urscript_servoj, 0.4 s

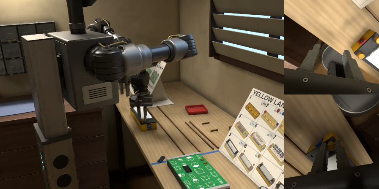R joints 92 -7 -110 120 -71 -8 162, 321 2 838, 0 0 -100, -81 59 0, 16. L joints 103 47 -118 137 -71 -7 8, 369 303 881, 0 0 -100, 21 -98 0, 47. Torso joints 714. Base. Camera -287 -1177 1415, 44 84 -32, 88 -48 -6
servoj([1.6029, -0.1295, -1.9187, 2.0927, -1.2476, -0.1449, 2.8239]) # right
rq_move(218) # right
servoj([1.7899, 0.8276, -2.0598, 2.3856, -1.2390, -0.1308, 0.1377]) # left
rq_move(146) # left
set_torso([0.714])
set_base([0.000, 0.000, 0.0000])

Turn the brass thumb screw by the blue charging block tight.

rq_move(193) # right
set_base([0.000, 0.000, -0.0006])
